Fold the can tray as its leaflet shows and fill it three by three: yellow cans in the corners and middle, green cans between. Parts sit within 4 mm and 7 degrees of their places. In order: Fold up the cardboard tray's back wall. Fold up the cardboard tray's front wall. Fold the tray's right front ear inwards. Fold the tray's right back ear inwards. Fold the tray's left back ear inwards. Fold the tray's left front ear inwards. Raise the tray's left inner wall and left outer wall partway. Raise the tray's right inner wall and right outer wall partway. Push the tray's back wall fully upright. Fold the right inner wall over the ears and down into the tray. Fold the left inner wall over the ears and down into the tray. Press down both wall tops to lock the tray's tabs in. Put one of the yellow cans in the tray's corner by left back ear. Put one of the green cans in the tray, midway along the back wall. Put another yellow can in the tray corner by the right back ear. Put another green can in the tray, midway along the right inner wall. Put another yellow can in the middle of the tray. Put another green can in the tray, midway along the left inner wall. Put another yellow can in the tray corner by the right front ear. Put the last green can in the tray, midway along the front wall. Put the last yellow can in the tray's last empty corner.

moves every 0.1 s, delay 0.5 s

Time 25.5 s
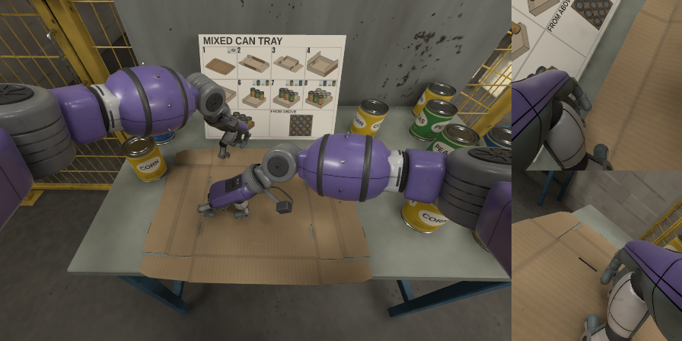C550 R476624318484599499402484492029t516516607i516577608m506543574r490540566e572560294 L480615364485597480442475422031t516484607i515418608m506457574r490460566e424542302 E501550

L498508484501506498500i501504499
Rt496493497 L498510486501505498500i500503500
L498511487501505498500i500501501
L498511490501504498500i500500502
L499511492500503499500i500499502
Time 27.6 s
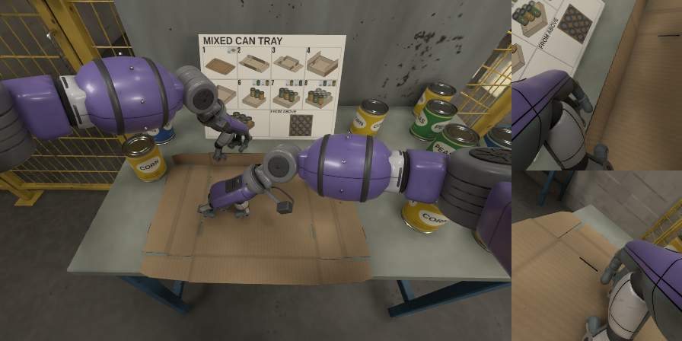C550 R477624317484599499402484492032t513513608i516577608m506543574r490540566e574559293 L480606355485597483433477430031t516484607i516420610m506457574r490460566e415536298 E501550

R494501475501524503500e500549465 L502515482503522490500
R493502472502527502500 L500518480503524489500
R492501473502527502500 L500516482504524489500
R493504472502527502500 L501518482504524490500
R493507472502527502500 L502518482504523490500
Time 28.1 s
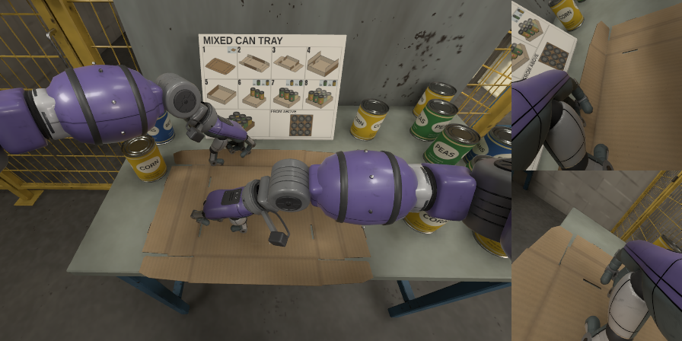C550 R475619306481598506404480521029t516516607i516577608m506543574r490540566e580568285 L481609347495600493410492456029t516484607i516422607m506457574r490460566e407544293 E501550

R493509473502525502500 L501518486502518493500
R493510475502522502500e473527462 L499519492501509497500
R494508481501516501500e479517473 L498518495
R497504491501507500500 L498515495
R499502498 L498510496
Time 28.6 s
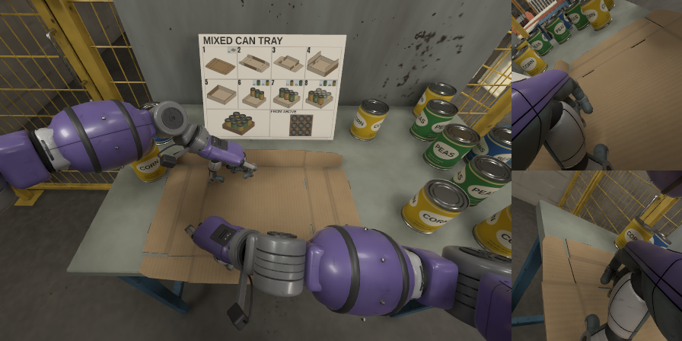C550 R472619291482597517427475564029t516516607i516577608m506543574r490540566e571593263 L482618337513599498401513500029t516484607i516422607m506457574r490460566e405557287 E501550

L499510496
L499510497
Lt503502501
hold
R500504501 L500510497
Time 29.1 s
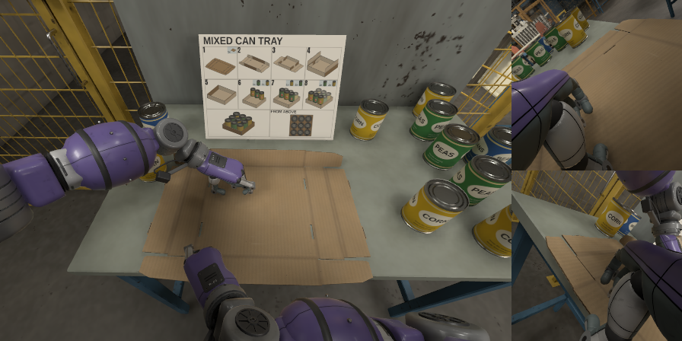C550 R469623283485596524449472581029t516516607i516577608m506543574r490540566e563601251 L482625334517598499402517512028t515483606i516422607m506457574r490460566e406561286 E501550

R500509503 L499512496t504503501
R501511505 L499513496
R501509507 L498515495t505504501e501504498
R500505509 Le500505498
R500502511 L498515495t506505502
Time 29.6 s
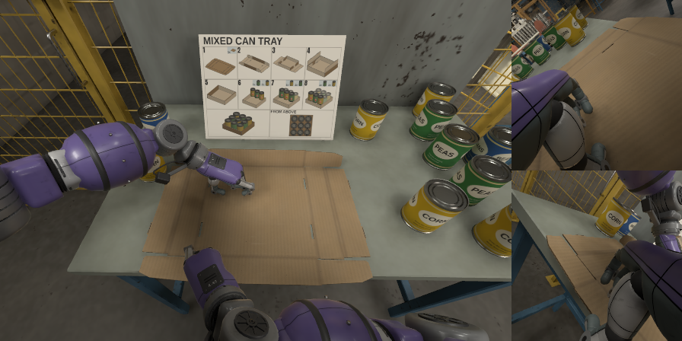C550 R469623283485596524449472581029t516516607i516577608m506543574r490540566e563601251 L482625334516599499402516512027t514482606i516422607m506457574r490460566e406561286 E501550

R500498509 Lt507505502
R500492505 Lt508506502
R499487503t499501500 L499515495
R499485504 Lt508507502
R499482505500499500500e497496511 Lt509507501
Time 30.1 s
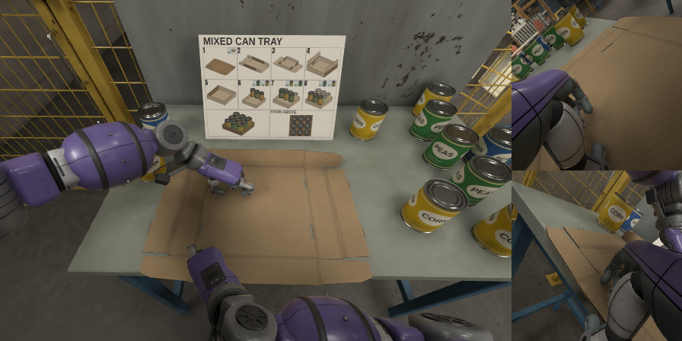C550 R469627286485596524449472581029t516516607i516577608m506543574r490540566e564601252 L481625334516599500402516512027t513481606i516422607m506457574r490460566e405560287 E501550

R499479506500497500500t498502498
R499478508499496500500t498503497 Lt510507501
R499480510499495500500
R499483513499495499500t498503497 Lt510507501
R499488519497495497500
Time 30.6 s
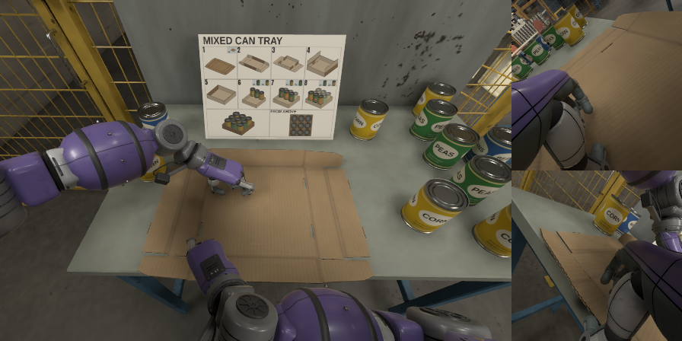C550 R469623288485596524449472581030t517515608i516577608m506543574r490540566e563600255 L481625334516599500402516512028t514482607i516422607m506457574r490460566e405559287 E501550

R499493522495495496500t497503497 Lt511507501
R499499524495494495500
R499504522495494495500t496503498
R499508520495495496500e500488518 Lt511507500
R499511519495495496500t497500499 Lt512507500
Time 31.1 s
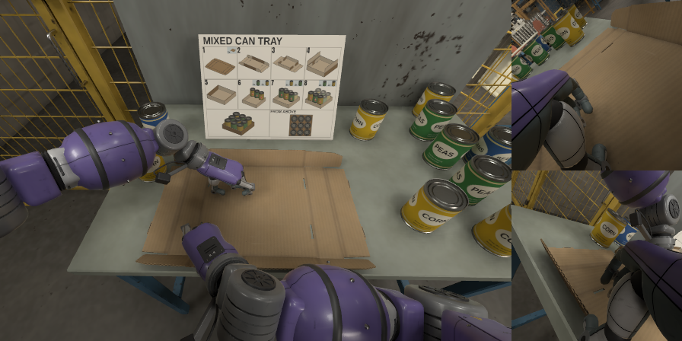C550 R469613292484596521442473577030t518516607i516577608m506543574r490540566e563597263 L482625334516599500402515512028t514483607i516422607m506457574r490460566e406560287 E501550

R499512517495495495500
R499512514496496496500
R500512512497497497500t499498499
R500510508498498498500t499498500 Lt512507500
R501506505
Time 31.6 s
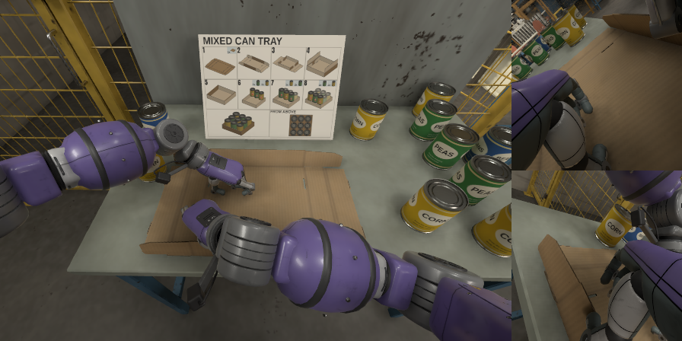C550 R468614302490599511433485572026t515519606i516577608m506543574r490540566e562590273 L482625334516599500402515513029t515483607i516422607m506457574r490460566e406560287 E501550

Rt499498500
hold
R501506502
R501502497501502501500t497493506i499505506
R502495489503504503500t497486513i499511514 Lt511507499
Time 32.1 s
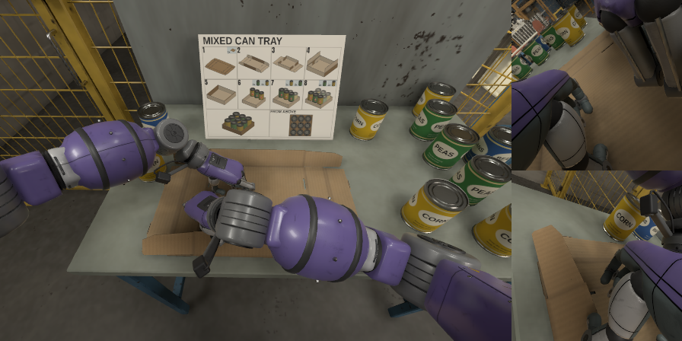C550 R468617306494600505428492569027t515518606i516577608m506543574r490540566e561588276 L482625334516599500402515513029t515483607i516422607m506457574r490460566e406560287 E501550

R502489482505506505500t496483517i500509516
R502486480506507506500t493491511
R503479484505505505500t499499505i500502504 L497515494t510507500
R506469491503500502500t500504501 L497513496
R518472494501492502500t501505500e523486507 L498511498
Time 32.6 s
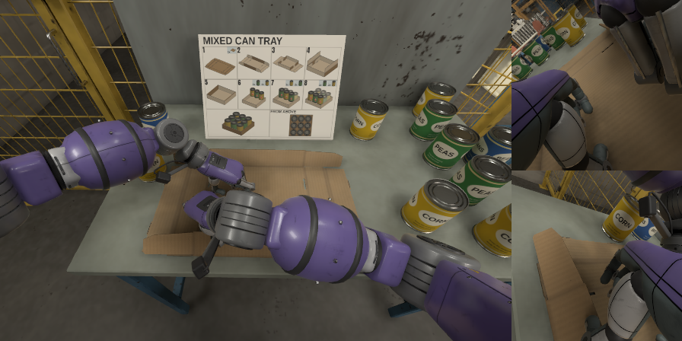C550 R468616304492599508430489571038t515510613i515584616m506543574r490540566e562589274 L482625334516599500402515513029t516483607i516422607m506457574r490460566e406559287 E501550

R536487490501483504500t502503499e560477496 L499509499t509507500
R549498486502477505500t502500500 L499509499
R554501483501474506500 Lt505506499
R550501484501474506500t501499500
R544501486501477506500 Lt503505499
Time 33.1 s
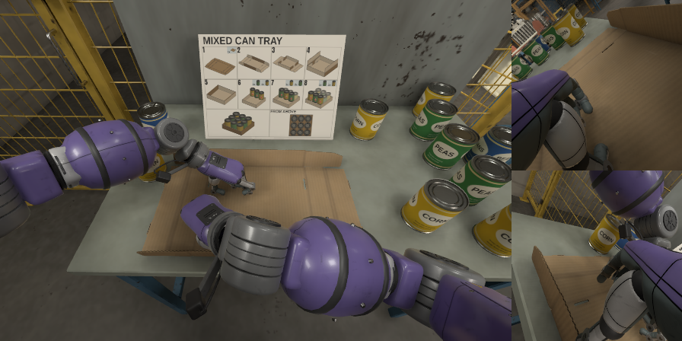C550 R472603297485598515433479571048t512503625i515591626m506543574r490540566e566590272 L482624334516599500402516513029t518483607i516422607m506457574r490460566e407559287 E501550

R541501488500479505500e544438481 Lt502504499
R536501491500483505500 Lt501504499
R531501495500486504500
R528502495500487503500 Lt501504499
R528501494500487503500 Lt500504499
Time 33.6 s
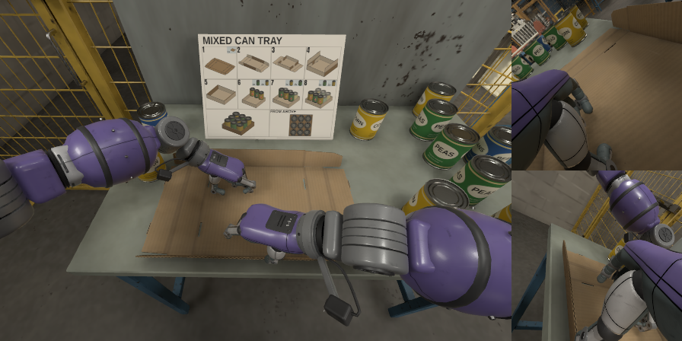C550 R497602288470595509411469534048t515503625i515591626m506543574r490540566e606566259 L482624335516599499402516512030t520485607i516422607m506457574r490460566e407560287 E501550

R535502491500483504500e509493476 L498509498
R542502489501479505500
R540506490501480506500 Lt500504499
R534512492501483505500
R522521496500490502500 Lt500503499
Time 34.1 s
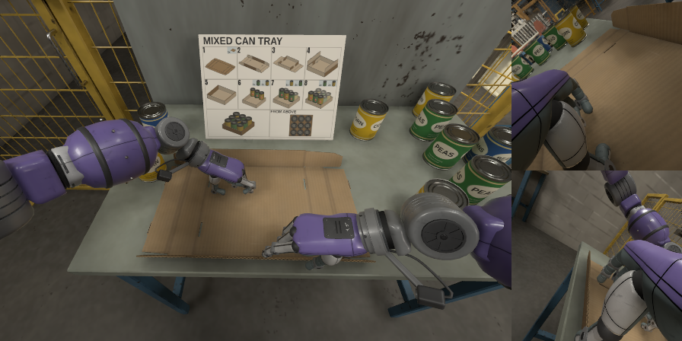C550 R515602284462593500408462508048t515503624i515591626m506543574r490540566e617547250 L482624335516599499402516512030t518484607i516422607m506457574r490460566e407560287 E501550

R511529500499496500500
R505524505 Lt499503499
R505513511
R505500522
R503490534
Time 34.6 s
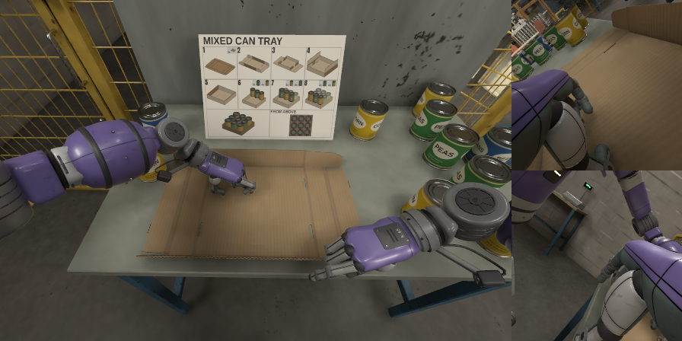C550 R533606279455589490413454479048t515503624i515591626m506543574r490540566e619546243 L482625335516599499402516512030t517484607i516422607m506457574r490460566e407560287 E501550

R494485540
R483486538e487510529
R473489530t499499500e486509529 Lt499503500
R466493522e484510527
R462497511
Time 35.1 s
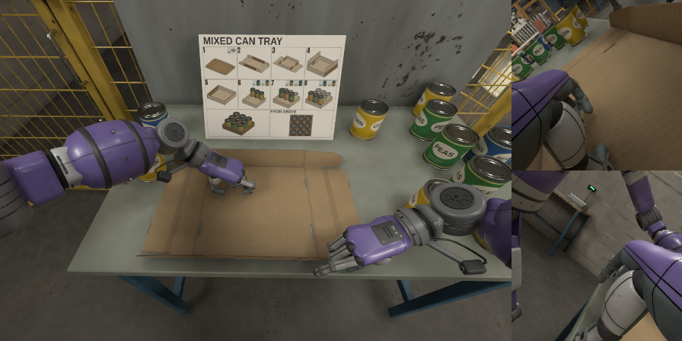C550 R535610288456589489414454479048t515503624i515591626m506543574r490540566e617551248 L482625335516599499402516512029t516484607i516422607m506457574r490460566e407560287 E501550

R463501500
R466504491t499501500 Lt499502500
R473506486
R482505489t499502500
R493503495t500502500
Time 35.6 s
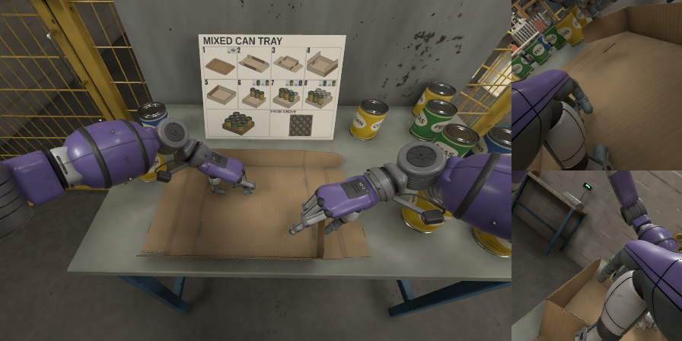C550 R520605301456589489413455479050t515502624i515591626m506543574r490540566e609557263 L482625334516599499402516512029t516484607i516422607m506457574r490460566e407560287 E501550

hold
hold
hold
hold
Rt501501500
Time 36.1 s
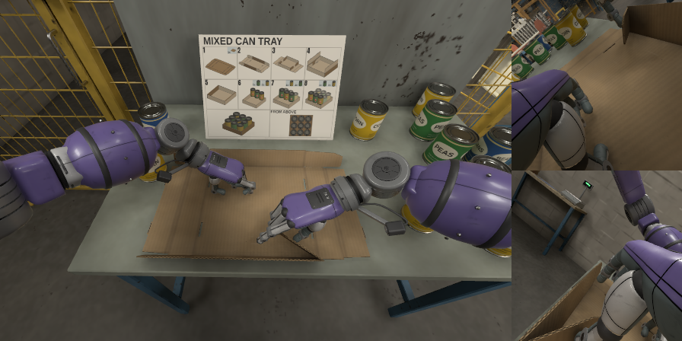C550 R508607296456589489413455479049t514503624i515591626m506543574r490540566e605561265 L482625334516599499402516512029t516484607i516422607m506457574r490460566e407560287 E501550

R500501502
hold
R500501502t501500500
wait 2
R511497508
R522493515t500499500
R529488514e510487495 Lt499502500
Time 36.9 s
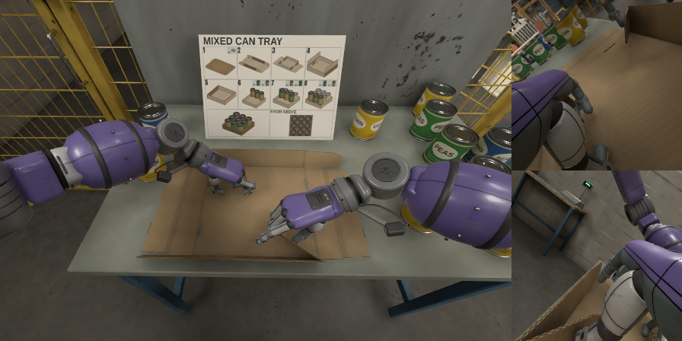C550 R508608297456589489413455479048t515504624i515591626m506543574r490540566e605561265 L482625334516599499402516512029t516484607i516422607m506457574r490460566e407560287 E501550

R530482509e512483492
R522471506e511482493 L499508499
R511465507500501498500e508482497 L498507499
R511474519498508492500 L498507498
R515488533495515486500 L498506498
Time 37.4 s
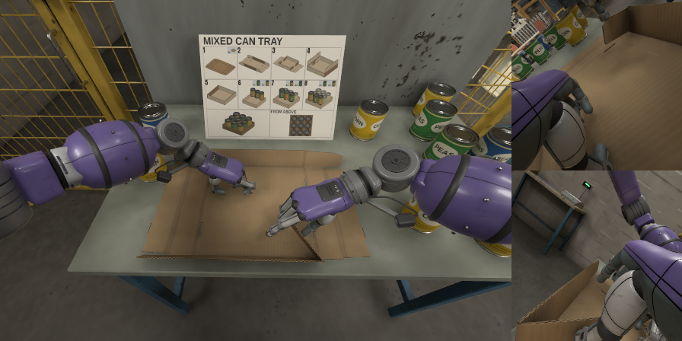C550 R516604301456589489413455479049t515503624i515591626m506543574r490540566e608557264 L482625334516599499402516511029t516484607i516422607m506457574r490460566e407560287 E501550

R516498539494518483500 Lt500503500
R516500541494518482500
R516500540495518482500 Lt501504500
R515500538496518482500e491485520
R515500538496518481500 Lt502504500
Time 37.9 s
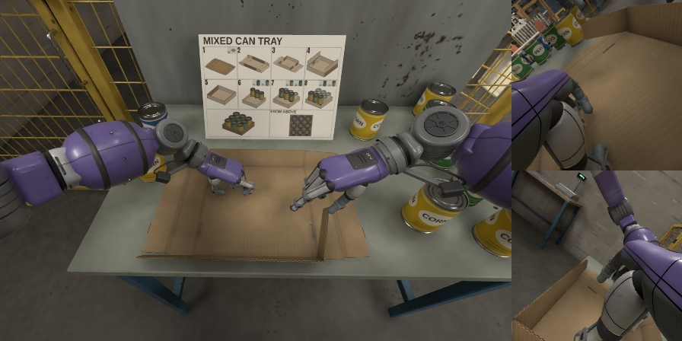C550 R526591309465593491407464490049t515503624i515591626m506543574r490540566e611549263 L482625334516599499402516512028t514483607i516422607m506457574r490460566e406560287 E501550

R515500539495518481500
R516500540495519482500
R516501539496519482500 Lt502504500
R516501539496518482500 Lt502504500
R516503541495518481500 Lt503504500
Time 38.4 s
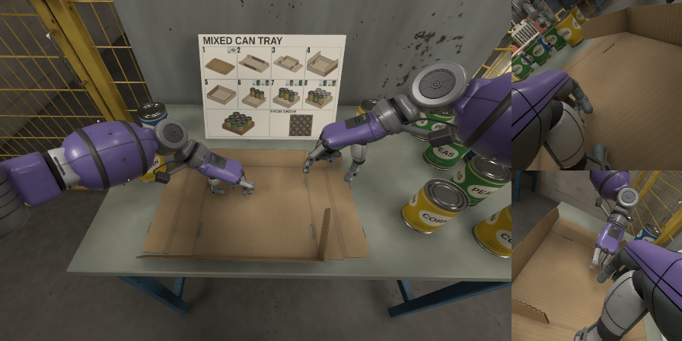C550 R536591330495599488403498525049t515503624i515591626m506543574r490540566e606542274 L482624334517599499402517512028t514483607i516422607m506457574r490460566e406560287 E501550

R515512540495517482500e463491529
R514522536496515484500
R509529522498509490500 Lt503505500
R503535508
R501534501
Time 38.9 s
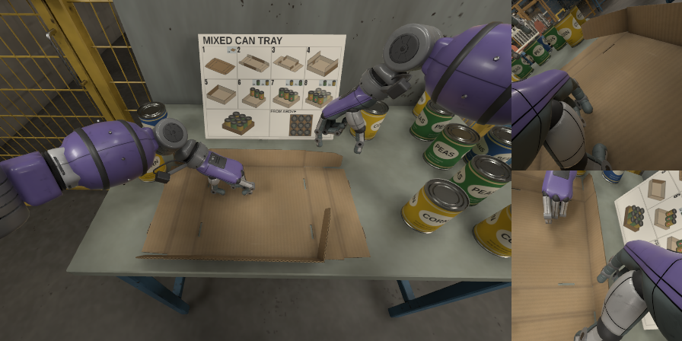C550 R546591351521594475423532555049t515503624i515591626m506543574r490540566e593536288 L482624334517599499402517512028t515483607i516422607m506457574r490460566e406560287 E501550

R500532498
R501521495
R502510490500500499500
R501499482
R499493476e524491487
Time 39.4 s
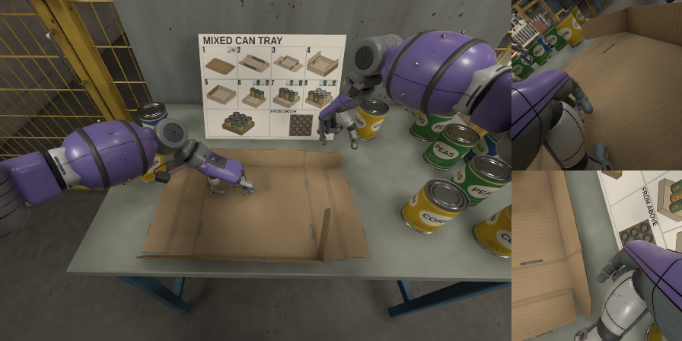C550 R551606361531589467438545564049t515503624i515591626m506543574r490540566e580540296 L482624334517599499402517512029t516483607i516422607m506457574r490460566e406560287 E501550

R493489473
R485489472 Lt503505500
R476489475i501499499
R469492481
R463496490
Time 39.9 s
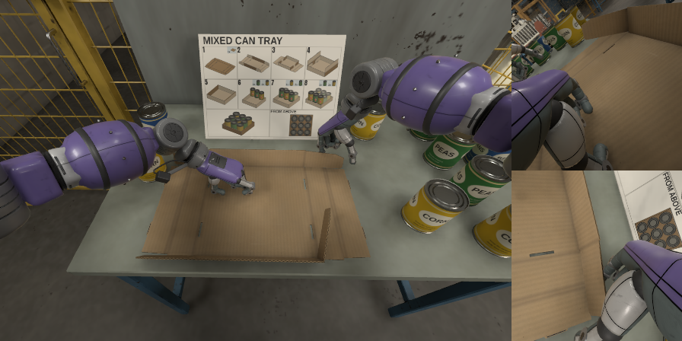C550 R551610353532589468438545564049t515503624i515591626m506543574r490540566e587541292 L482624334517599499402517512029t516483607i516422607m506457574r490460566e406560287 E501550

R460500499
R463504509i500501500
R469506515e471502516
R482504511i500502501
hold
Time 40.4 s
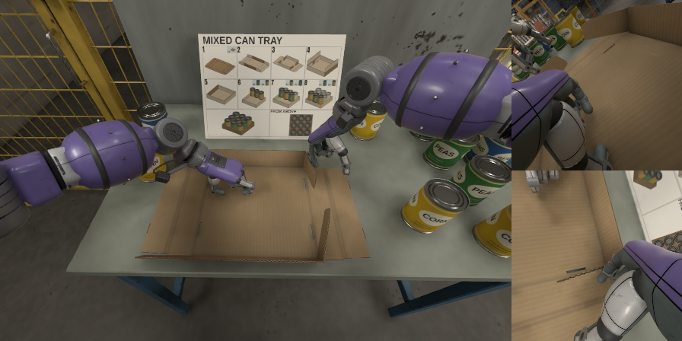C550 R538605342532589468438545564048t515503624i515590625m506543574r490540566e589539291 L482624334517599499402517512029t516484607i516422607m506457574r490460566e406560287 E501550

hold
hold
hold
R512498493t500501499 L498492499499499500500t503509503i499497504
R525494487t500506494i500494492 L498480501499498500500t503515509i499491512
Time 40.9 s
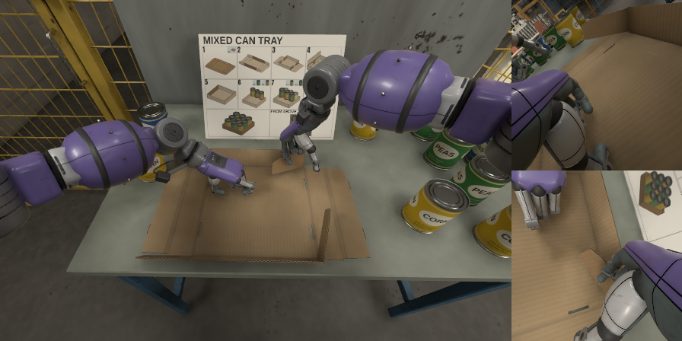C550 R525607346532589467438546564049t515503624i515591626m506543574r490540566e578540297 L482624334517599499402517512029t516483607i516422607m506457574r490460566e406560287 E501550

R534488488t501511486i500490486 L500481502t500512514i499488517
R534485492500499501500t501511484i501489483 L500493500t499505513
R516483494501495504500t500505495i500497498 L500500500499500500500t497500507
R496485494502490507500t499510497i501491498m500500498r500500498 L498498502499499501500
R479498490504484511500t499500499i500500499m500501500r500500499e507503494 L490482508497491505500t500499501
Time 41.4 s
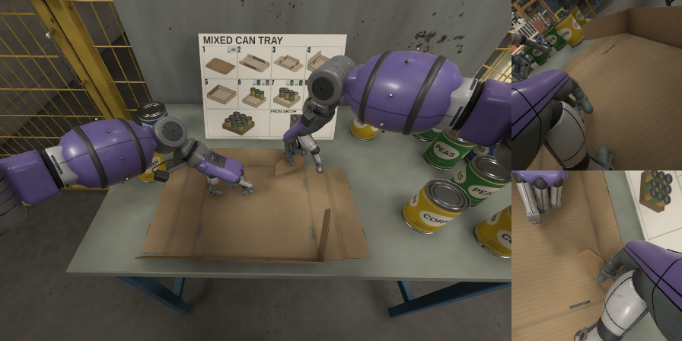C550 R531605343532589467438546564045t516506623i515588624m506543574r490540566e584539294 L481620334516599498402516511040t519493611i515418614m506457574r490460566e405558286 E501550

R471513486505480514500t500506497i501493495m500500499r500500499e505512493 L481466515495483509500e487469502
R468520484505479516500t501513497i502487495m500500497r500500497e503518493 L476464519495479511500t499500500e489466503
R467522484506478517500t501497498i500503498m500500501r500500501 L474469521494477513500t498500500e493469503
R468522485506478516500t500494498i499506499m500500502 L475478521493477513500e498475504
R468522485506478516500t500490499i499510500 L475483522494477513500e501477506
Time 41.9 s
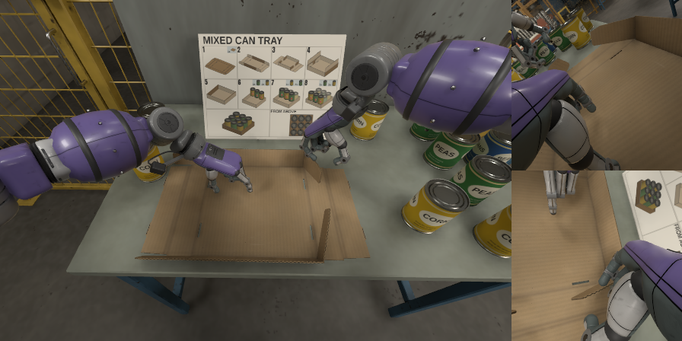C550 R534599339526593476425535555024t516520609i516574611m506544573r490540565e594538287 L479615335513599497401513504049t516497624i515409626m506457574r490460566e403554287 E501550

R468523485506478517500 L474488522494477513500e504480507
R469525485506479517500i500502500 L474491521494477513500
R473526488505482514500 L474494522494477513500
R479527491504486510500 L474499522494477513500
R490522494502493505500 L474503521494477513500
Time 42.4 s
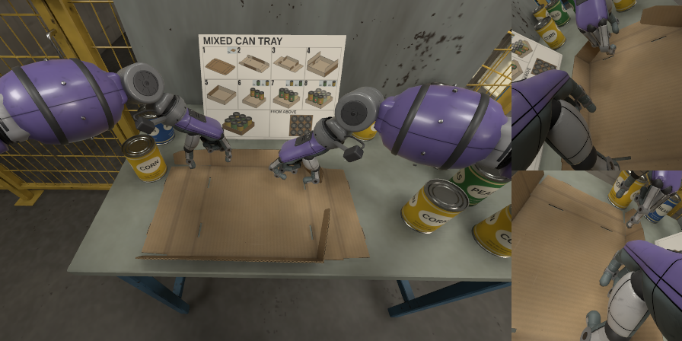C550 R516610331504600493402505521026t516518606i516576607m506544574r490540566e593549285 L465600346494599487408489463049t515497624i515409626m506457574r490460566e400539289 E501550

R499517497 L475507520494478513500
R502509499 L481514516496484510500
R501507499500500500500 L489520510498491506500
L494515505499496503500
Rt500498501 L498506502
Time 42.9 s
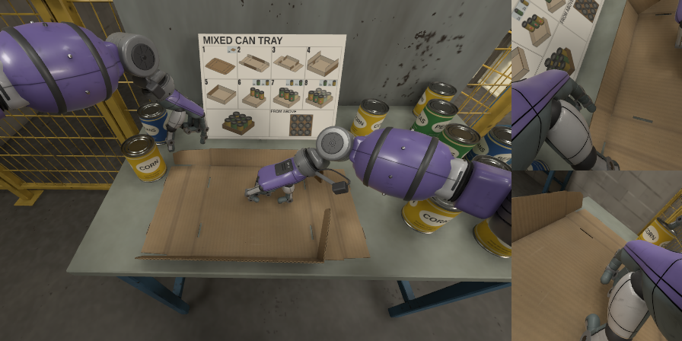C550 R503623325483599498402483492029t516517607i516577607m506544574r490540566e587563283 L450598357480593469437464431049t515497624i515409626m506457574r490460566e406532294 E501550

hold
hold
hold
Rt500498501
L501500501
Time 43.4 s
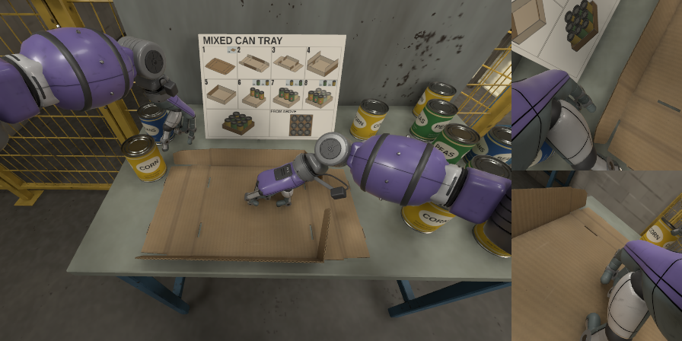C550 R503624326483599499402483492028t516518606i516577607m506544574r490540566e587564283 L444604362477589461454455423049t515497624i515409626m506457574r490460566e412535297 E501550

L501500500
Rt500497501
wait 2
Rt499497500 L499514500e502503501
L498525499
L498521495
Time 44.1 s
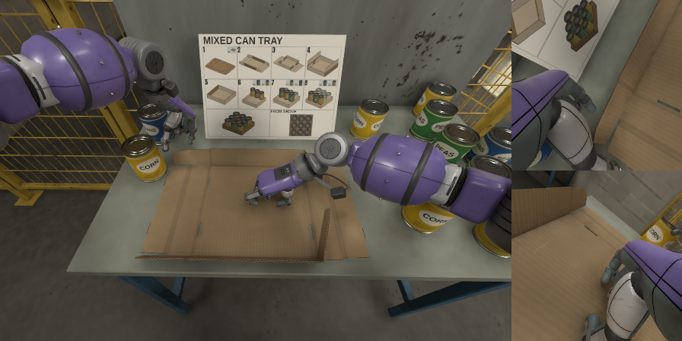C550 R503624326484599499402484492028t516517607i516577607m506544574r490540566e587564283 L444604361476589461454455424049t515497624i515409626m506457574r490460566e412535297 E501550

L498509490
L499498481
L501491474
L507488471
L514489472
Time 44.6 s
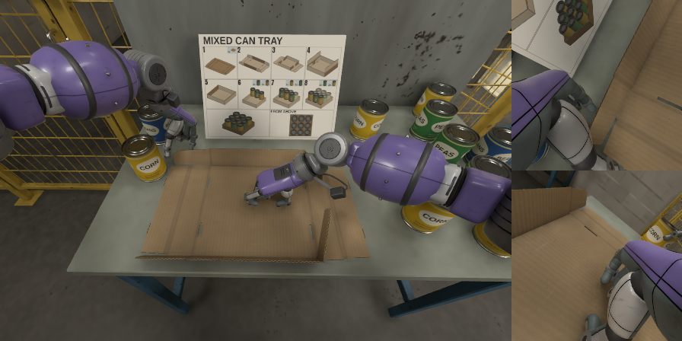C550 R503624326484599499402484492029t516517607i516577607m506544574r490540566e587564283 L443611360476589461454455424049t515497624i515409626m506457574r490460566e412537297 E501550

L523491477i501501500e496490498
L530493483
L536496491
L538500498
L534504508
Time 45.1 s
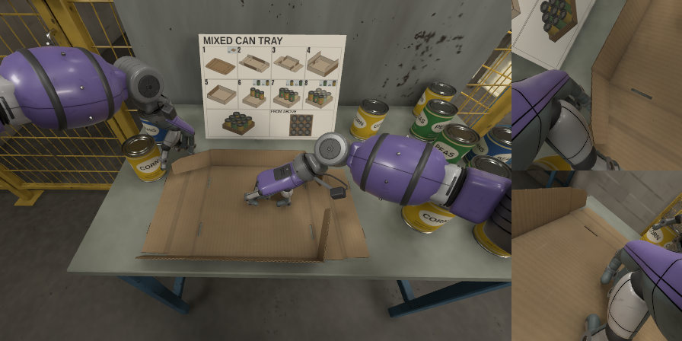C550 R503624326484599499402484492029t516517607i516577607m506544574r490540566e587564283 L446607347476589462454455423050t515497624i514409626m506457574r490460566e402533291 E501550

L530506513
L518505510i501500499
L506502504
hold
Li500499500
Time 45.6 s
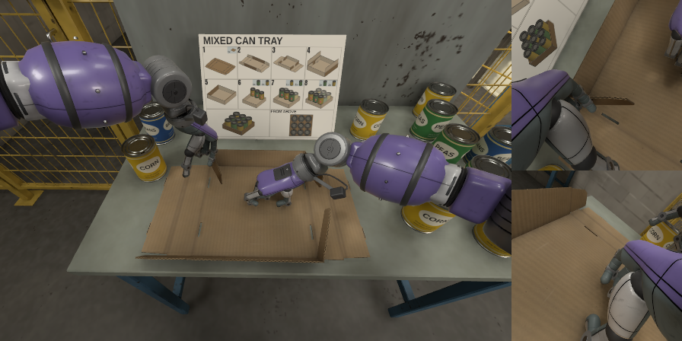C550 R503624326484599499402484492029t516517607i516577607m506544574r490540566e587564283 L464605343476589461454455423049t515497624i515410626m506457574r490460566e410532296 E501550

Rt501497500
L498500500i499498501
L488498495e489494494
L477495490
L469489491i500501500
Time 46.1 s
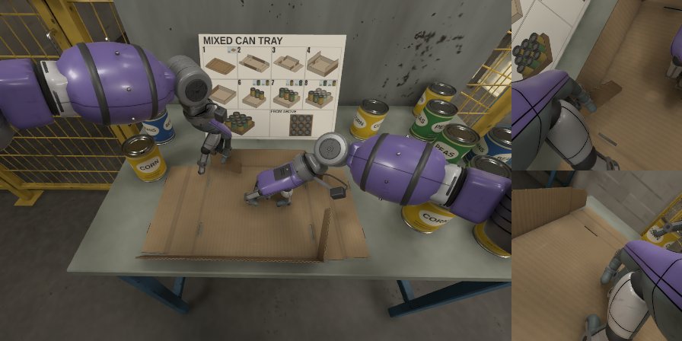C550 R503624326484599499402484492029t516517607i516577607m506544574r490540566e587564283 L469606345476589461454455424049t515497624i516410625m506457574r490460566e414534299 E501550

L466485495
L477472499
L490464497500502498500
L497473484502509493500e479490483
Rt500497500 L500488469504517488500e469499473
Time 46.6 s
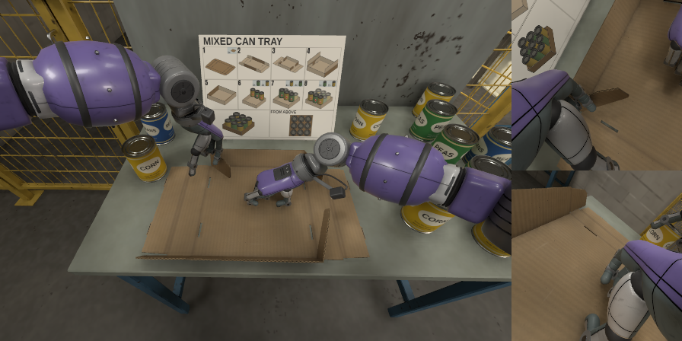C550 R503625326483599499402483492029t516517607i516577607m506544574r490540566e587564284 L460604342477589462454455423050t515497624i515409626m506457574r490460566e406531294 E501550

L500497463505520485500e466507467
L501500462506521483500e467510463
Rt500496501 L501500463506521483500
L501501464505520484500
L501502464505520484500
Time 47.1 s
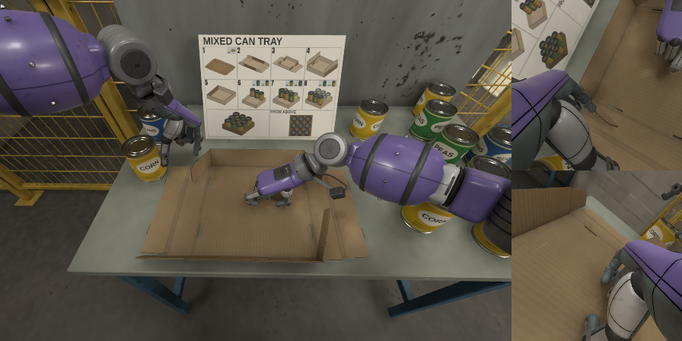C550 R503625326483599499402483492029t516517607i516577607m506544574r490540566e587564283 L454591335481593468441463429049t515497624i515409626m506457574r490460566e393527284 E501550

L500504464505520484500
L500506463505521483500
L500508464505521484500
Rt500497500 L500511464505521484500
L500514464506520483500
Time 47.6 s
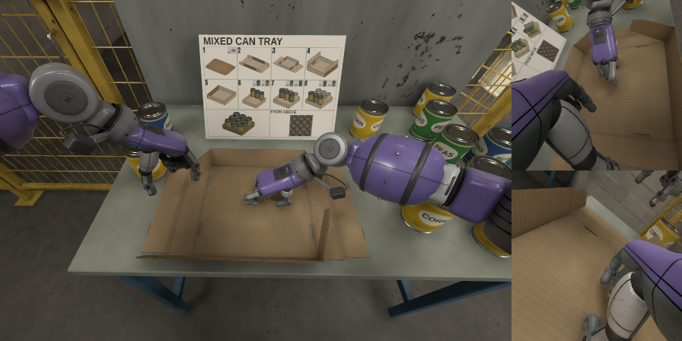C550 R503625326483599499402483492029t516516607i516577607m506544574r490540566e587564284 L455591315500599483411493455049t515497624i515409626m506457574r490460566e379532265 E501550

L500518464506520484500
L500522464506520484500
L500523468505518486500
L500524474504516488500
L500526487502509493500e503509509
